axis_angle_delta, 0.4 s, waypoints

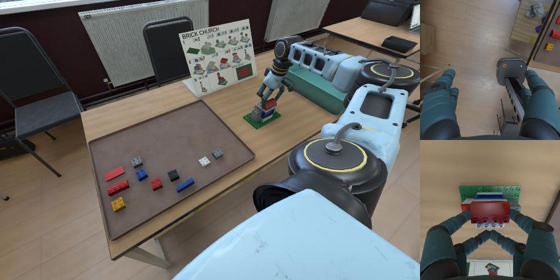R 374 -656 99, 9 -2 -100, 17 98 0, 56, tips 19 -36 130, 19 37 131, -19 4 124, -19 -6 124. L 397 338 315, 0 0 -100, 0 -100 0, 112, tips 19 66 131, 19 -66 131, -19 -66 131, -19 66 131. Head -44 50. Camera 108 -55 556, 46 -45 -77, -70 -72 0

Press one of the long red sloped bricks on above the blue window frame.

right position: 0.1 -0.1 -0.5; rotation: -0.08 0.90 -0.42 0.4; gripper: 4.1; thumb: 0.0 3.9 -1.4; index: 0.0 -5.6 -2.8; middle: 0.0 -1.8 -1.2; ring: 0.0 1.9 -1.2
left position: 0.0 0.0 0.0; rotation: -0.95 0.13 0.28 0.1
